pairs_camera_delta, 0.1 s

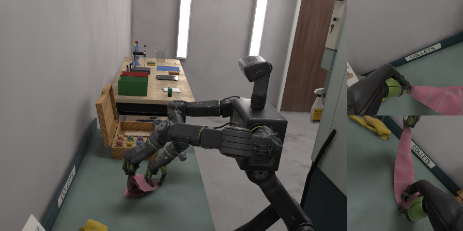R -79 302 1402, -7 93 35, -96 2 -26, 23, tips 15 27 125, 24 65 125, 6 65 125, -10 40 66, -21 39 60. L -161 216 1202, -19 88 43, 94 4 35, 0, tips 14 -40 126, 23 -44 124, 7 -53 128, -11 -43 56, -22 -41 51. Base. Camera 792, 7 -94 -35

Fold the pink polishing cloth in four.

R: position x=+0 y=+4 z=+2 rotation rx=-0.1 ry=-0.6 rz=+0.2 grip=-9 thumb thumb_x=+0 thumb_y=+5 thumb_z=+0 index index_x=+0 index_y=-5 index_z=+0 middle middle_x=+0 middle_y=-5 middle_z=+0 ring ring_x=+0 ring_y=+0 ring_z=+0 little little_x=+1 little_y=+0 little_z=+0 | L: position x=+0 y=+0 z=+0 thumb thumb_x=+5 thumb_y=-40 thumb_z=-19 index index_x=-4 index_y=+12 index_z=-6 middle middle_x=-4 middle_y=+21 middle_z=-12 ring ring_x=+0 ring_y=+0 ring_z=+0 little little_x=+0 little_y=+0 little_z=+0 | base forward=+0 left=+0 turn_left=+0.0
